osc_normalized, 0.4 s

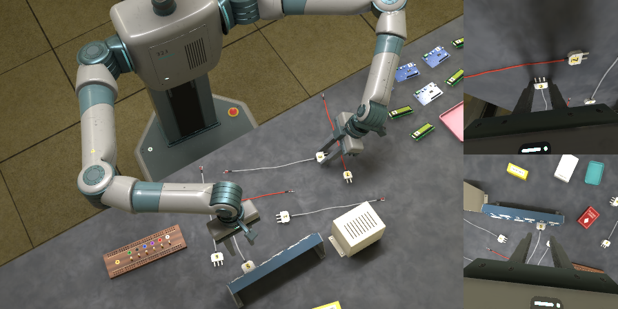R 725 -91 993, 14 1 -99, 8 -100 0, 48. L 517 290 818, -14 -48 -87, 96 -29 0, 35. Base. Camera 1231 -215 2573, -43 12 -89, 42 90 -8

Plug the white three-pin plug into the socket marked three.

[-0.012, -0.010, 0.006, 0.009, 0.011, 0.014, 0.16, -0.004, 0.000, 0.172, -0.026, -0.013, 0.000, 1.00, 0.000, 0.000, 0.000]
